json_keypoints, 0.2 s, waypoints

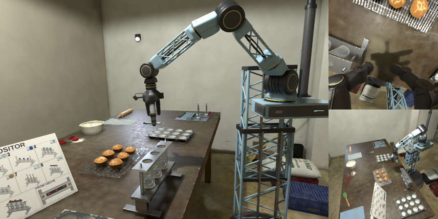R 110 -714 271, -1 4 -100, -100 -5 1, 34, tips 0 -34 175, 30 123 158, 0 24 176, -30 122 159. Base. Camera 1267 -629 566, -98 -2 -20, -2 100 -3
{"arm": {"points": [111.4, -718.7, 391.3, 137.5, -712.0, 271.3, 83.4, -715.0, 271.6], "thumb": [0.0, -33.6, 175.4], "index": [30.3, 122.7, 158.4], "middle": [0.0, 23.9, 176.4], "ring": [-30.3, 122.3, 158.8]}, "base": [0.0, 0.0, 0.000]}

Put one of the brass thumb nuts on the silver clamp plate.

{"arm": {"points": [111.1, -717.9, 391.0, 140.5, -711.1, 271.0, 80.4, -714.4, 271.2], "thumb": [0.0, -33.8, 175.0], "index": [30.3, 124.9, 156.4], "middle": [0.0, 30.8, 177.8], "ring": [-30.3, 124.8, 157.7]}, "base": [-45.2, 1.6, -0.072]}
